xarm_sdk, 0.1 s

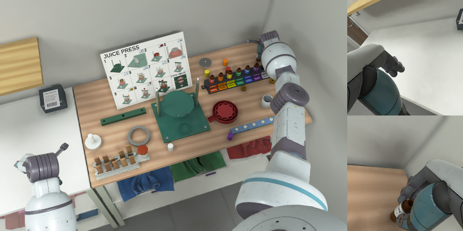R 249 -1184 65, 1 0 -100, 8 -100 1, 18, tips 21 39 153, 34 78 155, 9 77 154. L 809 -34 290, 0 0 -100, -100 0 0, 119, tips 21 13 152, 30 -130 154, 6 -130 154. Base. Camera 157 163 1406, 23 -48 -84, -91 -42 -1
right.set_servo_cartesian([248.9, -1183.7, 65.3, 179.7, -0.3, 4.4])
right.set_gripper_position(130)
right.move_thumb(21.1, 38.8, 152.7)
right.move_index(34.1, 77.9, 155.1)
right.move_middle(9.3, 77.0, 153.8)
left.set_servo_cartesian([808.8, -33.9, 289.8, 179.9, 0.0, -90.0])
left.set_gripper_position(850)
left.move_thumb(21.4, 13.5, 151.9)
left.move_index(29.9, -129.6, 153.6)
left.move_middle(5.8, -130.2, 154.5)
base.move(0.0, 0.0, 0.0)

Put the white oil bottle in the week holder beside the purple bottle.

right.set_servo_cartesian([245.5, -1178.6, 80.3, 179.8, -0.4, 4.4])
right.set_gripper_position(25)
right.move_thumb(22.9, 50.7, 149.4)
right.move_index(32.9, 70.9, 152.9)
right.move_middle(9.1, 72.5, 151.9)
left.set_servo_cartesian([807.9, -33.5, 290.6, 180.0, 0.0, -90.0])
left.move_thumb(21.3, 13.5, 151.9)
left.move_index(30.0, -129.5, 153.6)
left.move_middle(5.8, -130.1, 154.5)
base.move(0.0, 0.1, 0.0)
